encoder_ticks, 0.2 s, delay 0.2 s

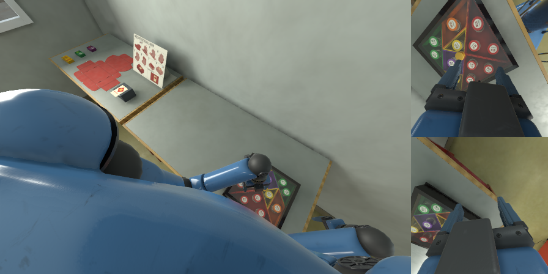R joints 56 -11 130 0 -113 0, 241 -454 143, 7 -9 -99, -83 -56 0, 80. L joints -53 8 115 13 -113 -93, 287 -137 174, -8 -25 -97, -47 86 -18, 80. Torso joints 722. Base. Camera 91 27 850, 45 20 -87, 41 -91 0
2687,1922,3529,2051,767,2048,80,1445,2134,3355,2198,762,990,80,722,0,0,2048

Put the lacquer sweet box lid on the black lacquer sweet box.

2684,1920,3530,2050,767,2051,80,1445,2135,3353,2198,761,990,80,722,0,0,2048
